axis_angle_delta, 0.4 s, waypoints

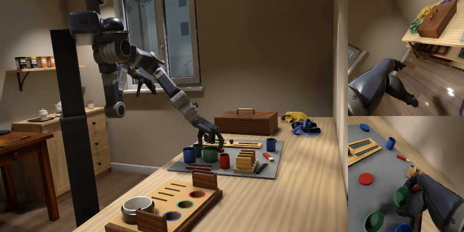R 420 -309 67, 0 0 -100, 74 -67 0, 60, tips 15 8 124, 24 83 125, 6 83 125, -10 40 61, -21 39 56. L 306 335 264, 0 0 -100, -97 -25 0, 96, tips 15 12 123, 21 -106 124, 4 -106 125, -13 -107 122, -28 -104 102. Base. Camera -69 -1398 432, 29 94 -18, 95 -31 -9

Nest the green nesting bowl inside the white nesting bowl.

right position: -0.9 -0.9 2.0; rotation: -0.04 0.13 -0.99 0.5; gripper: 4.5; thumb: 0.1 2.1 -0.2; index: -0.1 -1.2 -0.1; middle: 0.0 -1.2 -0.2; ring: 0.0 0.1 -0.4; little: 0.0 0.0 -0.3
left position: 0.0 0.0 0.0
base: 0.0 0.0 0.0
